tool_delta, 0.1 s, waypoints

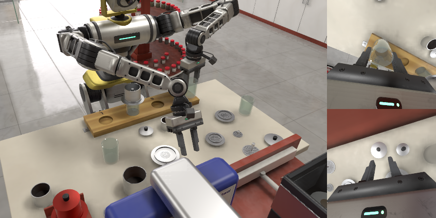R 114 646 685, 24 86 -44, -88 0 -48, 37. L 145 623 1072, 0 100 0, -70 0 -72, 57. Base. Camera 737, 2 58 81, 100 -4 0

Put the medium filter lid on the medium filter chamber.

R532491554502511497500 L458511510500500500490 B500500500
